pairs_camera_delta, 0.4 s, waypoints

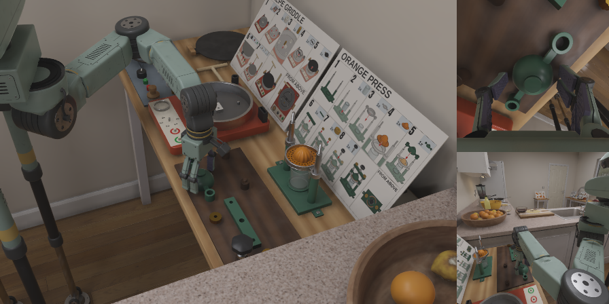R -73 64 1328, -1 76 65, -53 55 -65, 84. Base. Camera 947, 1 -76 -65

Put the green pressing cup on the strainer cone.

position x=+0 y=+1 z=+1 rotation rx=+0.0 ry=-0.1 rz=+0.0 grip=-23 | base forward=+0 left=+0 turn_left=+0.0
